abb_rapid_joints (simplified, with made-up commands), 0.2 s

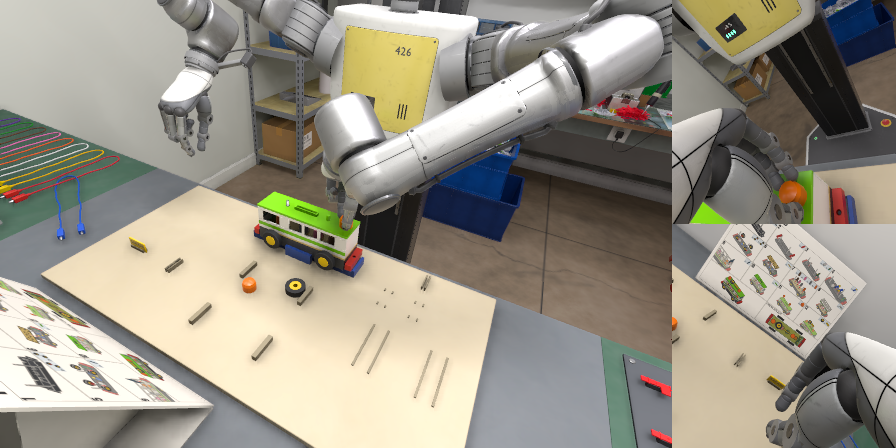R joints 117 89 -112 136 -113 58 -101, 471 -262 185, 0 0 -100, 100 0 0, 3, tips 16 37 134, 17 65 135, 7 47 80, -11 44 71. L joints 103 51 -114 102 -32 64 67, 452 81 132, 0 0 -100, 88 47 0, 20, tips 15 -31 134, 26 -68 135, 7 -67 136, -11 -43 71. Torso joints 651. Base. Camera 943 293 505, -73 -35 -59, -47 88 6
T_ROB_R: MoveAbsJ [116.9,88.5,-112.5,135.9,-112.7,57.8,-101.4], v10, fine, tool0;
T_ROB_R: g_MoveTo 2.6;
T_ROB_R: Set_thumb [16.3,37.0,133.8];
T_ROB_R: Set_index [17.0,64.7,135.2];
T_ROB_R: Set_middle [7.1,46.8,79.9];
T_ROB_R: Set_ring [-10.6,43.5,70.8];
T_ROB_L: MoveAbsJ [102.6,51.0,-113.8,102.2,-32.3,63.8,67.5], v10, fine, tool0;
T_ROB_L: g_MoveTo 20.4;
T_ROB_L: Set_thumb [15.4,-31.0,133.9];
T_ROB_L: Set_index [25.9,-67.7,135.4];
T_ROB_L: Set_middle [6.6,-67.4,136.0];
T_ROB_L: Set_ring [-10.7,-43.3,71.1];
Set_torso [650.5];
Set_base [0.0,0.0,0.0];

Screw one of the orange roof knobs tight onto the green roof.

T_ROB_R: MoveAbsJ [116.8,88.5,-112.5,135.8,-112.7,57.8,-101.5], v10, fine, tool0;
T_ROB_R: g_MoveTo 2.7;
T_ROB_R: Set_thumb [16.7,37.1,133.8];
T_ROB_R: Set_index [16.9,64.6,135.2];
T_ROB_R: Set_middle [7.0,46.8,79.8];
T_ROB_R: Set_ring [-10.6,43.7,70.5];
T_ROB_L: MoveAbsJ [102.7,47.2,-112.4,99.0,-34.9,71.7,59.0], v80, fine, tool0;
T_ROB_L: g_MoveTo 18.0;
T_ROB_L: Set_thumb [15.1,-32.3,133.7];
T_ROB_L: Set_index [25.9,-64.1,135.3];
T_ROB_L: Set_middle [6.6,-66.1,134.9];
T_ROB_L: Set_ring [-10.7,-43.3,71.2];
Set_base [0.0,0.1,0.0];
